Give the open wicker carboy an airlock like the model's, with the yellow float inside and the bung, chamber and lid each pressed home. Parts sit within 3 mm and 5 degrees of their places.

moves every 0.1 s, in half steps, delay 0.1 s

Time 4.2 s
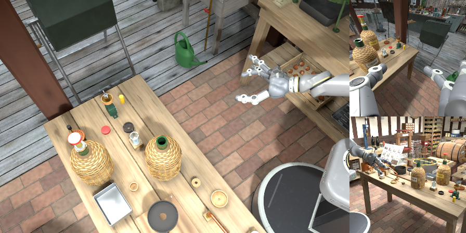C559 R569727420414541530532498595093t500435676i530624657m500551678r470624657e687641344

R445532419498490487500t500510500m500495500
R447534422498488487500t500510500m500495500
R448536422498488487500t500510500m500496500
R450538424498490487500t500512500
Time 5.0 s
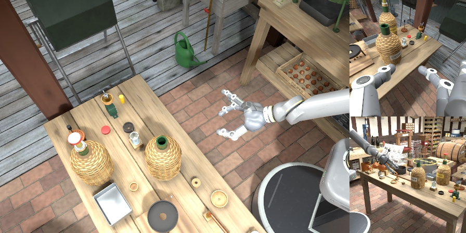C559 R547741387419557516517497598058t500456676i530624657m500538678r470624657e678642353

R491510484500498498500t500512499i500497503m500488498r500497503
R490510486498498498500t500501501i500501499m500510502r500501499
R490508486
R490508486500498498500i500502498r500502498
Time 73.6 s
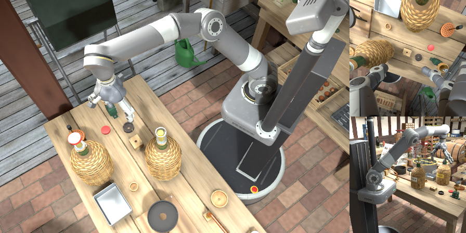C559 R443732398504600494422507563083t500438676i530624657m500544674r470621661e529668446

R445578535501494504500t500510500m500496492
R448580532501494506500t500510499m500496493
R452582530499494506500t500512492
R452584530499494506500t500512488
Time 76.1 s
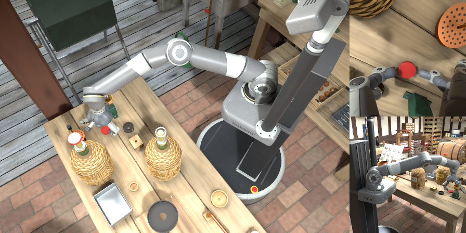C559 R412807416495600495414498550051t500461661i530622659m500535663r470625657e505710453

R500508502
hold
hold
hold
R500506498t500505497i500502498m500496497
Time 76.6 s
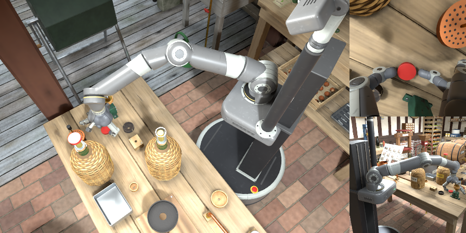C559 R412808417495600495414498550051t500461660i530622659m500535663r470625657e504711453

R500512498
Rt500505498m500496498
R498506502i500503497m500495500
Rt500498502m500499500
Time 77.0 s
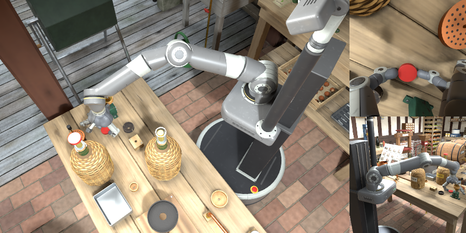C559 R412810416495600495414498550043t500466657i530621660m500532660r470625657e504711453

Rt500499502i500501499m500498499r500496504
Ri500499501r500493506
Rt500502500i500498502m500495499r500493506
R502504500i500498501
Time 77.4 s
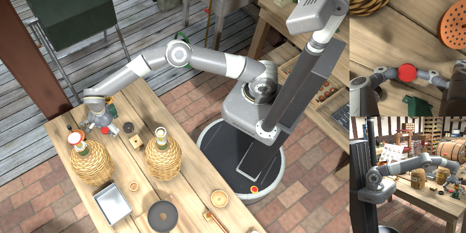C559 R412809416495600495414498550043t500465658i530619662m500531660r470620661e504712453

R502492500t500502499i500498501r500496503
R502478500i500498501r500496503
R505454497i500495504r500496503
R510436492500502500500i500494504r500496503
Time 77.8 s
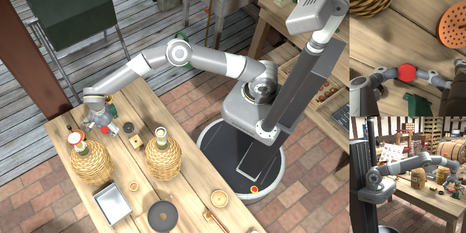C559 R412806416495600495414498550042t500465658i530616664m500530660r470616664e504710453

R517418487500504500500
R526408480500504500500
R532404477500504498500e531438499
R539406474500506498500e530442501
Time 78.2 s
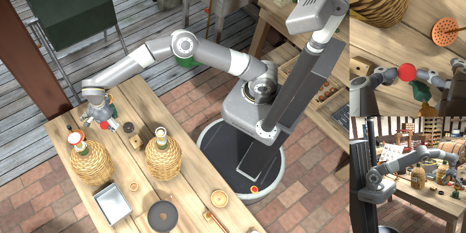C559 R417788413494600495415497553042t500465658i530611667m500530660r470613667e509698453

R543408473500506498500e535440500
R547408474500506498500
R549410474500506500500
R553414475500506500500
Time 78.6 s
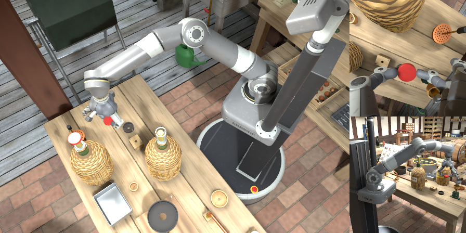C559 R426767407494600496418497557042t500465658i530611667m500530660r470613667e517684453

R557416475500506498500
R559416474500506498500
R561420474498506498500e547452498
R565422477498506498500e549454500
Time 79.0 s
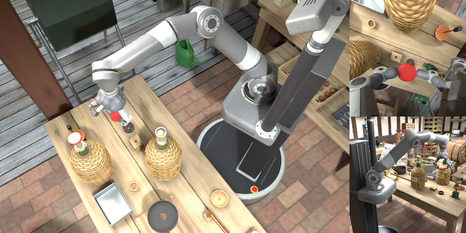C559 R439749401493600496421497561042t500465658i530611667m500530660r470613667e528670452

R569424477500506498500e556452495
R573426476500506498500
R575430476500506498500
R577434477500506498500
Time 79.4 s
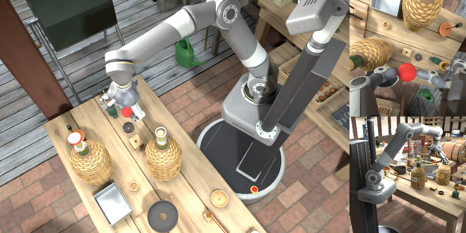C559 R454732396493600496424497565042t500465658i530611667m500530660r470613667e541659451

R581438475500506498500
R586442474500506498500
R588450473500506498500
R589462467498504498500
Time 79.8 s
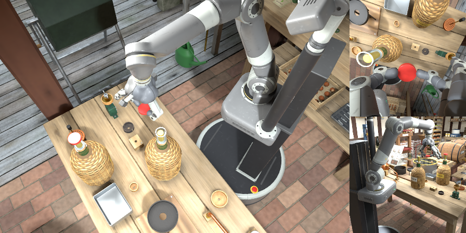C559 R473719390493600497427497568042t500465658i530611667m500530660r470613667e558649448

R577480456500504498500
R560498447500504498500e525492486
R531510452
R507512469
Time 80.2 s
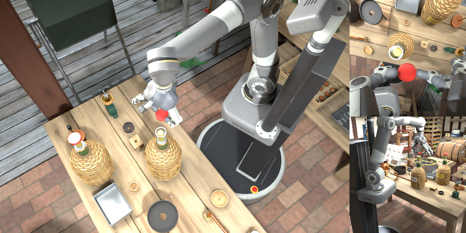C559 R488716380493600497429497571041t500465658i530611667m500530660r470613667e571645443

R499508484
hold
hold
hold
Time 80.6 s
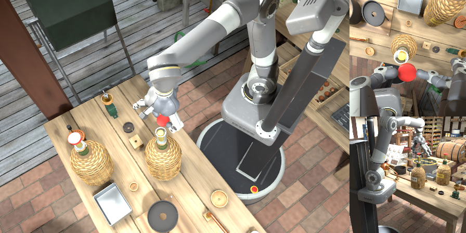C559 R488717377494600497429498571041t500465658i530611667m500530660r470613667e568645443

hold
hold
hold
R497500491
R495500481
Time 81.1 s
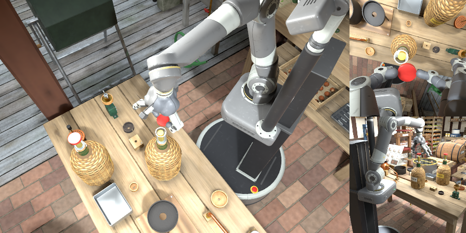C559 R488717377494600497429498571041t500465658i530611667m500530660r470613667e568645443

R492502466
R489504459
R491512470
R496516485
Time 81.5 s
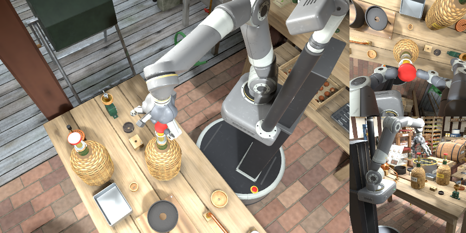C559 R486718370494600497429498570041t500465658i530611667m500530660r470613667e562648442

R501514496
R500512500
R500508502
hold
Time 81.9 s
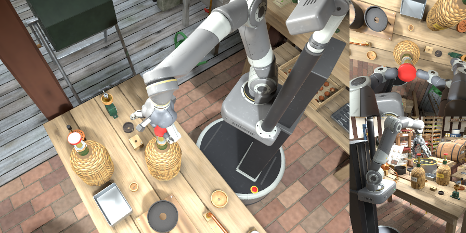C559 R486721369494600497429498571041t500465658i530611667m500530660r470613667e559649441

hold
hold
R498504500
R498506498
R500508498
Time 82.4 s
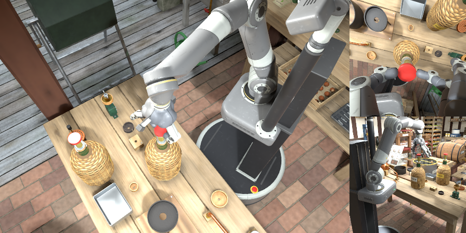C559 R486721369494600497429498570041t500465658i530611667m500530660r470613667e559649441

R502506500
R502506502
R500508502
R500506500
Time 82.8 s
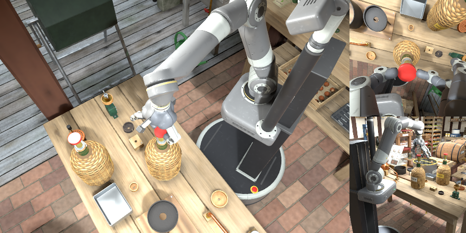C559 R486723369494600497429498570041t500465658i530611667m500530660r470613667e559649441

R500504500
hold
R500500500
hold
hold
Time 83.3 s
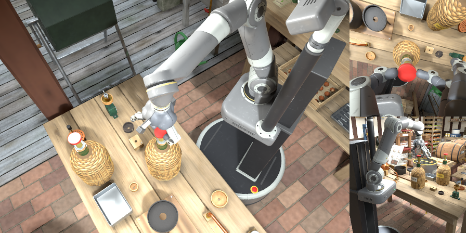C559 R486724369494600497429498571043t500464658i530611667m500530660r470613667e559649441

Rt500501500m500498500
Rt500499500m500499500
Rt500498500m500501500
Rt500497500m500503500
Rt500497501m500504500
Rt500494506i500504497m500509508r500503497
Rt500489516i500509494m500514518r500507494
Rt500490517i500510493r500510492
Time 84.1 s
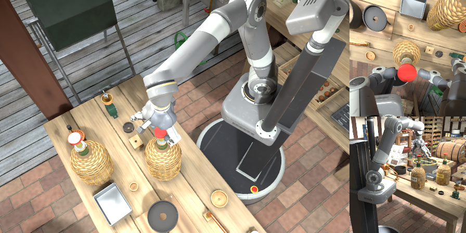C559 R486724369494600497429498570055t500460661i530612666m500538665r470613666e559649441

Ri500509493m500506509r500509493
Rt500498505
Ri500504497r500503498
hold
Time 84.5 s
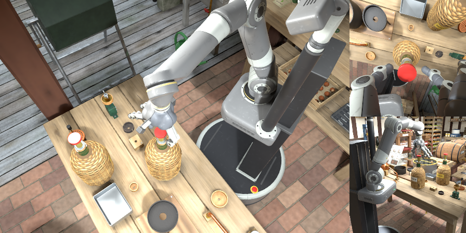C559 R486724369494600497429498570074t500449678i530623659m500547678r470623658e559649441

Rr500501499
hold
Ri500502498
Ri500502498
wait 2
R500488500498498502500i500503497
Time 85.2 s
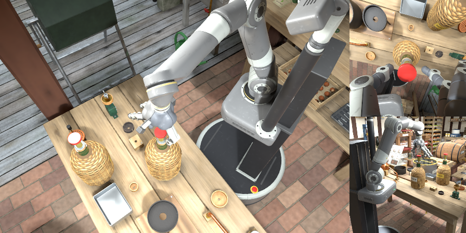C559 R486724369494600497429498570072t500451676i530623659m500547678r470625657e559649441

R500478500495496505500
R502472502488488510500
R501472506483482517500
R501476506479480519500
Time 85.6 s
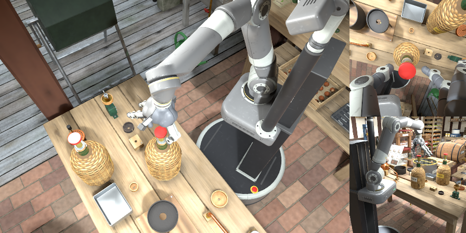C559 R485720368490599492426498567072t500451676i530622659m500547678r470625657e564647442

R499480504479478517500
R493484507477478516500
R488486508475478516500
R486488510475480514500
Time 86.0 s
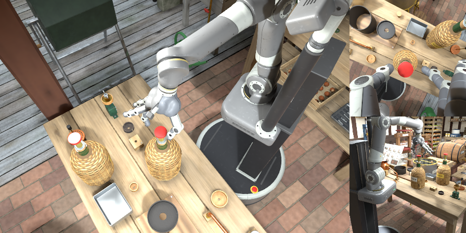C559 R485716369480594473416497554072t500451676i530622659m500547678r470625657e582642440

R482492511475480514500
R480496511473478514500
R480498511474478512500
R476502512474478510500
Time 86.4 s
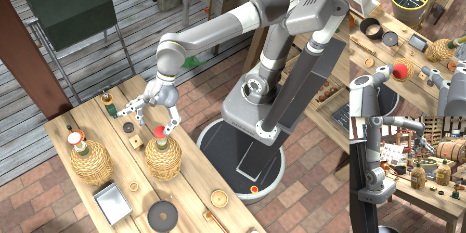C559 R481714371476585453408496540072t500451676i530622659m500547678r470625657e591642434

R473506514474480510500
R480512511481486507500
R489516506489494502500
R494516501496498501500
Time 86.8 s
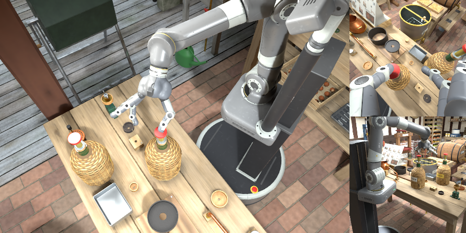C559 R476715373479573435404496527072t500451676i530622659m500547678r470625657e584642441

R498516500
R502516500
R500524500
R500530500
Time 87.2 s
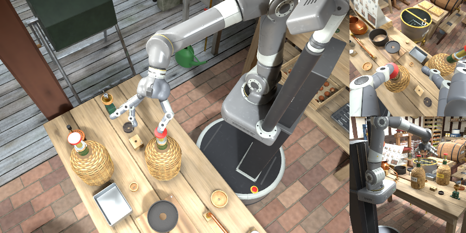C559 R475717373479571433404497526072t500452676i530622659m500547678r470625657e582642444

R500536502
R498538500
R498540500t500498501
R498540500
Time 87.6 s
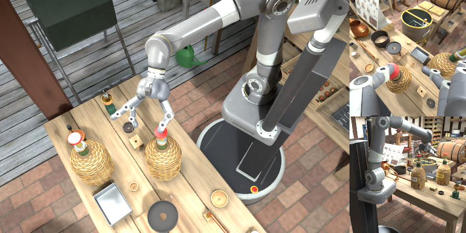C559 R475718373481570431404501527071t500453675i530622659m500547678r470625657e579643446

R498536500t500498502
R500526500
R500514498t500498502
R500496498
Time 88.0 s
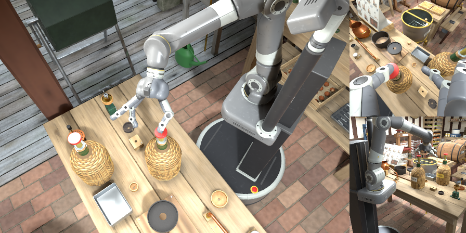C559 R475718374482570431404503527071t500452675i530622659m500547678r470625657e579643447

R502482498t500497502
R513480494
R528488493t500501500
R538500490
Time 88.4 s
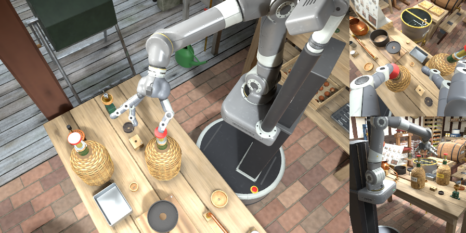C559 R476715373480572433404497526074t500450677i530622659m500547678r470625657e584642442

R542506489t500502499
R538516490
R528528493
R513530498
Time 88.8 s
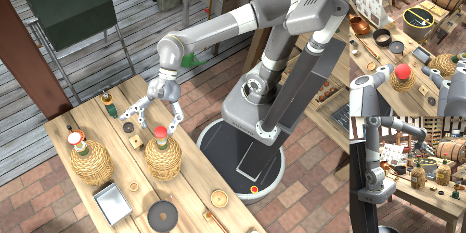C559 R485716371478572434404496527072t500451676i530622659m500547678r470625657e594642431

R504526501
R502516500
R500506500
hold
